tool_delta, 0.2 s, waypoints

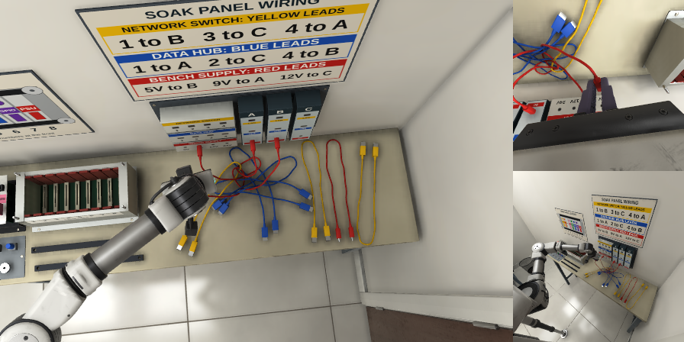R -154 1055 247, -11 93 36, -96 0 -29, 11. Base. Camera 1189, 0 97 25, 100 0 0

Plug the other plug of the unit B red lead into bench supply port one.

R468502511507500518489 B500500500
